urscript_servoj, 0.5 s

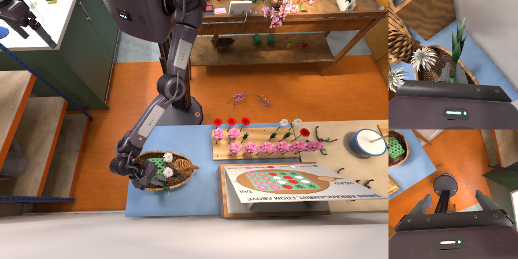R joints -17 146 48 113 -79 54 151, 402 -192 536, 0 -1 -100, 0 -100 1, 110. L joints 51 5 -43 32 30 -92 64, 640 312 136, -6 62 -78, 95 -20 -24, 14. Torso joints 921. Base. Camera 659 493 960, -34 -16 -92, -39 92 -2
servoj([-0.2973, 2.5477, 0.8448, 1.9643, -1.3784, 0.9383, 2.6425]) # right
rq_move(0) # right
servoj([0.8857, 0.0929, -0.7504, 0.5524, 0.5289, -1.6014, 1.1188]) # left
rq_move(221) # left
set_torso([0.921])
set_base([0.000, 0.000, 0.0000])

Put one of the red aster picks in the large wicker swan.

servoj([0.7008, 0.2712, -0.8425, 1.0981, 0.6977, -1.6485, 1.0091]) # left
rq_move(201) # left
set_base([0.000, 0.000, -0.0003])
